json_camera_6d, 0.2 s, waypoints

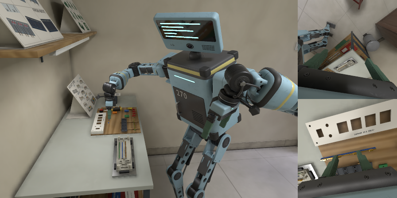R -283 118 1447, -6 94 35, -13 -35 93, 54. L 236 109 723, -18 84 51, -74 23 -63, 110. Base. Camera 715, 2 -94 -35
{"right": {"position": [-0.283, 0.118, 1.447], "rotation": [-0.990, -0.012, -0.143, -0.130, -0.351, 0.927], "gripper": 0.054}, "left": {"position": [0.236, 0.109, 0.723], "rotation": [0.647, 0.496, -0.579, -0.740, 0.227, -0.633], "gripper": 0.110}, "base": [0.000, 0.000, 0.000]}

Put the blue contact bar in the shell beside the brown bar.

{"right": {"position": [-0.263, 0.135, 1.403], "rotation": [-0.988, -0.037, -0.152, -0.130, -0.345, 0.930], "gripper": 0.044}, "left": {"position": [0.236, 0.109, 0.723], "rotation": [0.647, 0.496, -0.579, -0.740, 0.227, -0.633], "gripper": 0.110}, "base": [0.000, 0.000, 0.000]}
